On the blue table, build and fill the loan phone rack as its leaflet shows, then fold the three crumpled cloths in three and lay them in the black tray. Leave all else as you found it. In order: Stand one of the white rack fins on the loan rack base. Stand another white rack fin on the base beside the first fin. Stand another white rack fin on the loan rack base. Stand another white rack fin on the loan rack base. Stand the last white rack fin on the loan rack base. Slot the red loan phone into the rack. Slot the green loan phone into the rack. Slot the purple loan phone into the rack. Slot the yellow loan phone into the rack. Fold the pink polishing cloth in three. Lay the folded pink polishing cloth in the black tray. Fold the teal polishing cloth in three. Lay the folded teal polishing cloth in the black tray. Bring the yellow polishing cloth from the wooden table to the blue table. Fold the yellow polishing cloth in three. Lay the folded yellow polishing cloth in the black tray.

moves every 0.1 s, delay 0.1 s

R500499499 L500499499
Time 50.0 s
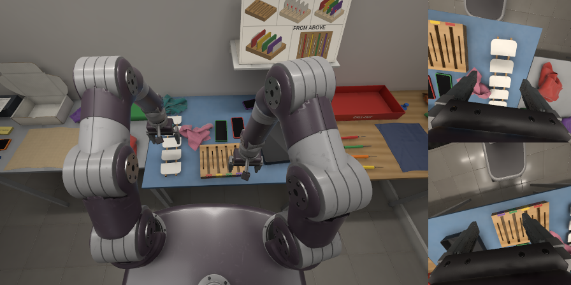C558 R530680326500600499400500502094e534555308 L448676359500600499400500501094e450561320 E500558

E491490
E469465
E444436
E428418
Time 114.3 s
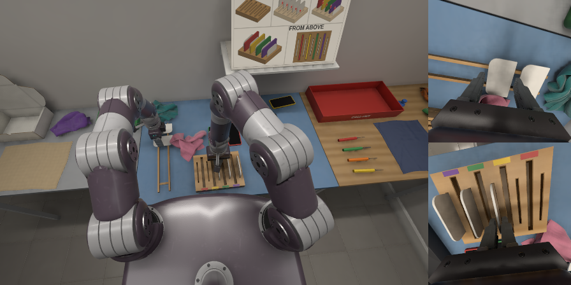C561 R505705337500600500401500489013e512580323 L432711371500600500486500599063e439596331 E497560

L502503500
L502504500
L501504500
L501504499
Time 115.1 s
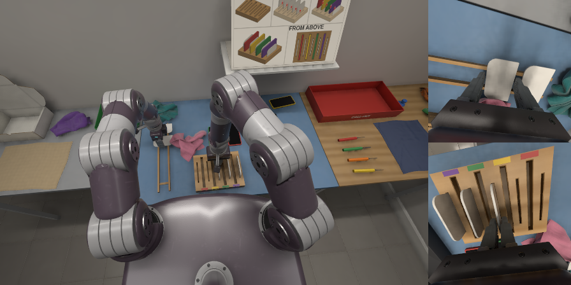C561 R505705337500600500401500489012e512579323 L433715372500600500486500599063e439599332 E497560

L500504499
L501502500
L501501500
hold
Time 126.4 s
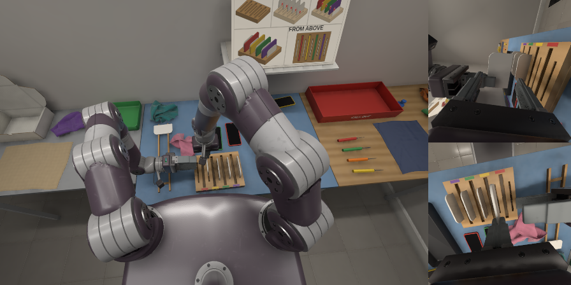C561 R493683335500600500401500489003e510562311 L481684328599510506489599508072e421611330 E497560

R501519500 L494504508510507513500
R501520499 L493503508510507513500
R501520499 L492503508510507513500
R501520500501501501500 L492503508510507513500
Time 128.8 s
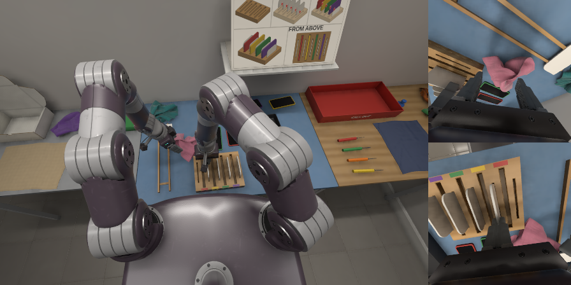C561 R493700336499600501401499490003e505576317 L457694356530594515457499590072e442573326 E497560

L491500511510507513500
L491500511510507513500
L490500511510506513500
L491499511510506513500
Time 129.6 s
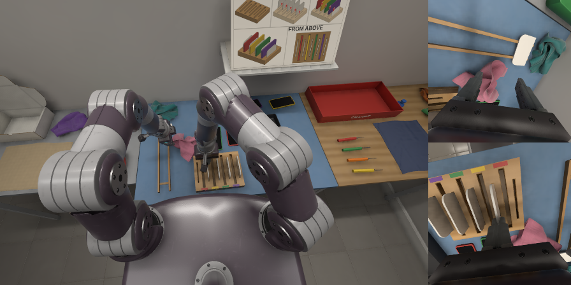C561 R493700336499600501401499490003e505576318 L447695368501593537483464592072e448579313 E497560

hold
hold
hold
hold
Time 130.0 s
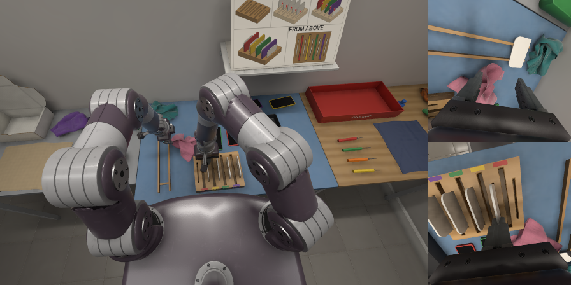C561 R493700336499600501401499490003e505576317 L446695370499593537485463592072e448581314 E497560

hold
hold
hold
hold
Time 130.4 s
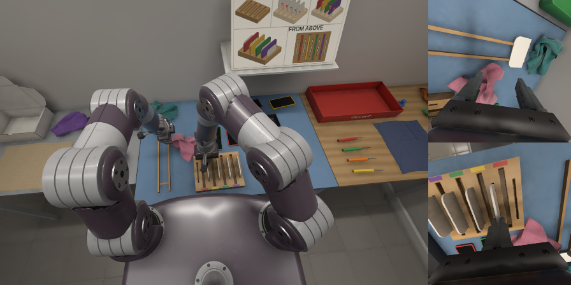C561 R493700336499600501401499490003e505576317 L446695370499593537485463592072e448581314 E497560

L500499499500500501497
L492502508495500501500
L482507522488501500496
L476511530484501499500e486535515
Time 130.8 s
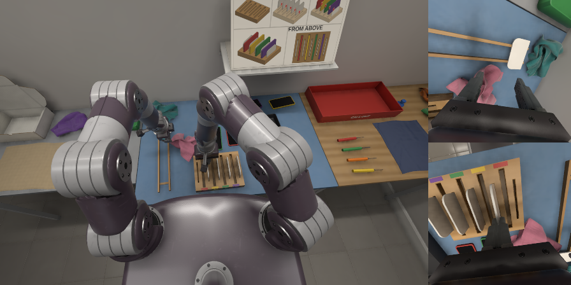C561 R493700336499600501401499490003e505576318 L444696373498594533486467593067e447579320 E497560

L470513536480500499497e484557504
L464516541476500499500e482579499
L458517551473499499500e480602501
L468526542469500493500
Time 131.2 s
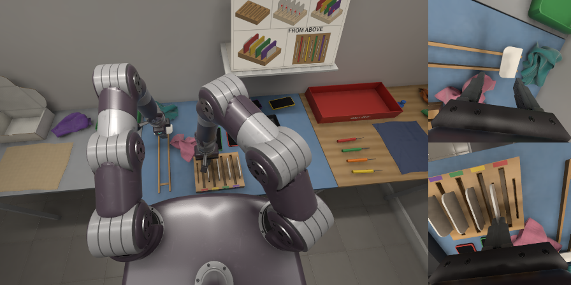C561 R493702336499600501401499490003e505578318 L434701382489596527486472595064e444581333 E497560

L504529522473503481500
L522519514
L509513504
L501504500e501526487
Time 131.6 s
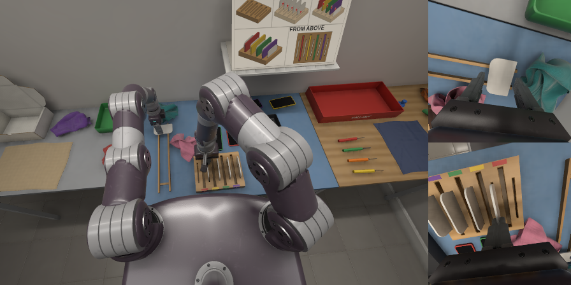C561 R493700335499600500401499490003e506576316 L430710389500600499486501599064e439607337 E497560

Le501522487
L500500500e501522487
Le501522487
Le502522487
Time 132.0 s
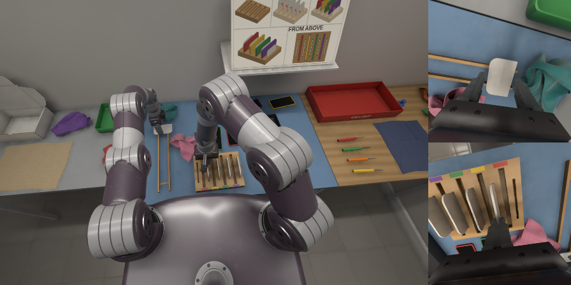C561 R493700336499600501401499490003e505576317 L430711390500600500486500599064e438608338 E497560

Le502521487
hold
hold
hold
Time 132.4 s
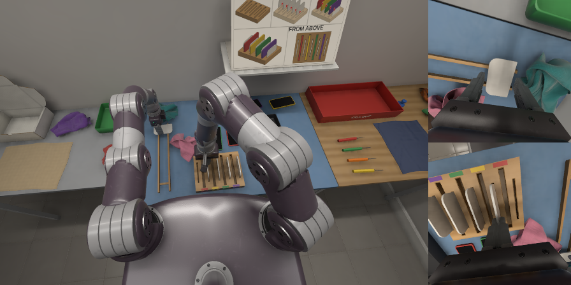C561 R493700336499600501401499490003e505576317 L430711390500600500486500599064e438608337 E497560

R502500499500499500500
R502501498
R502502498
R502503499
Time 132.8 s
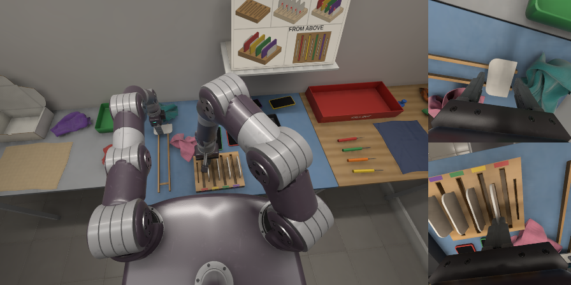C561 R493701335499600501401499489003e506576317 L430711390500600500486500599064e438608337 E497560

R501504499
R501504499
R501504499
R501504499
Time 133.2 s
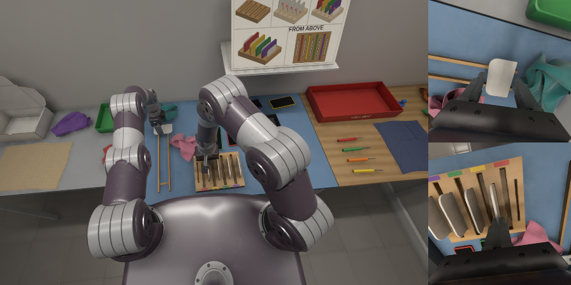C561 R493703335499600501401499489003e505578318 L430711390500600500486500599064e438608337 E497560

R501504499
R501503499
R501503499
R501504499
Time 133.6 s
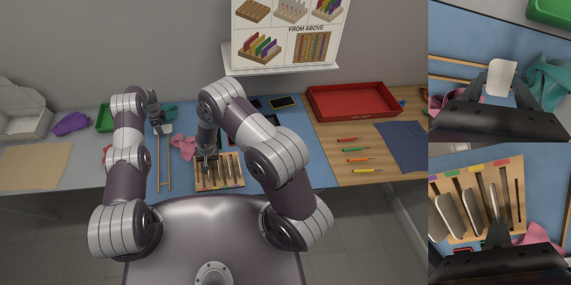C561 R493704335499600501401499489003e505580318 L430711390500600500486500599064e438608337 E497560

R501504499
R501503499
R502503499
R502503499
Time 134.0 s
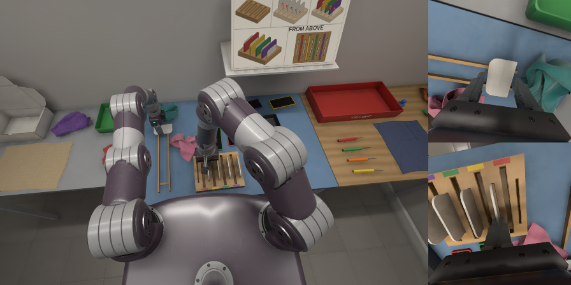C561 R493706335500600500401499489003e504581319 L430711390500600500486500599064e438608337 E497560

R501499499501500500500
hold
hold
hold
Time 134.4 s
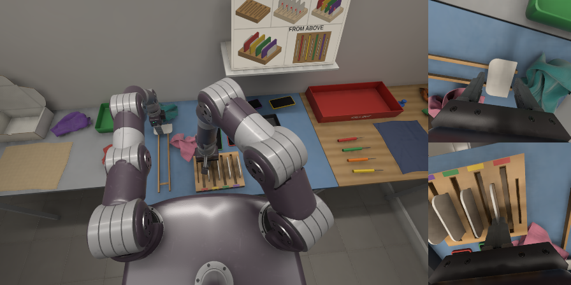C561 R493706335500600500401500489003e504581319 L430711390500600500486500599064e438608337 E497560

hold
hold
R501499499500500500510 L501499499
R502499499500500500509 L501500499
L502502499
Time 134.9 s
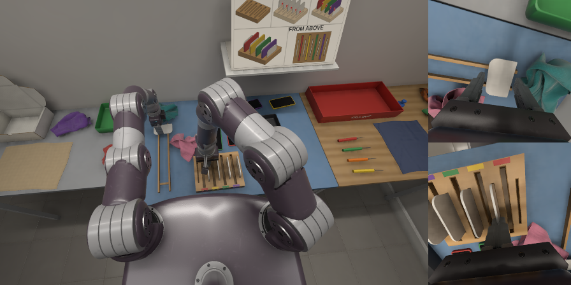C561 R493706335500600500401500489010e504581319 L430711390500600500486500599064e438608337 E497560

L502503499
L502504499
L502504500
L502503500
